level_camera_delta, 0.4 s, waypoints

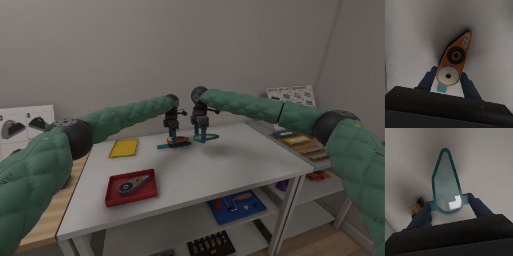R 37 393 762, 0 100 0, 32 0 -95, 85. L -113 450 854, 0 100 0, 37 0 -93, 56. Camera 500, 0 41 91, 100 0 0

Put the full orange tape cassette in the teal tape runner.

R499500500500500500487 L507505502501505499486
